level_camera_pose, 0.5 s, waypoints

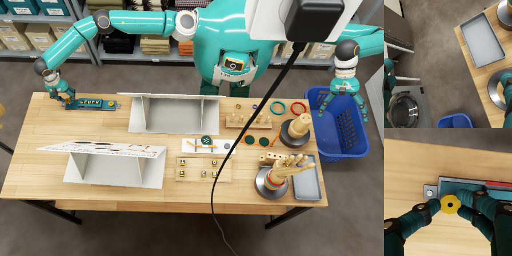R -571 1140 715, 1 100 0, 99 -1 14, 19, tips 0 -17 145, 12 18 147, -12 19 147. L 559 896 503, 16 76 -63, -82 46 35, 126, tips 0 75 145, 12 -74 147, -12 -74 147. Base. Camera 2066, 1 89 45, 100 -1 0
R357785429501600500599499514019t500500500i500500500m500500500 L640724376516576437418546535126t500500500i500500500m500500500 B500500500

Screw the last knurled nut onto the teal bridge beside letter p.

R357785429502600503599498513004t500504499i500497499m500496498
